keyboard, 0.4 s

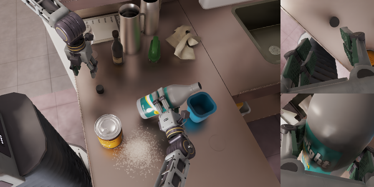R 98 789 441, -18 11 98, 63 77 3, 76. L -221 752 548, 0 100 1, 98 0 -18, 60. Camera 930, 0 86 50, 100 0 0

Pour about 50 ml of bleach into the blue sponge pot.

R> f2 k1 j14 x10
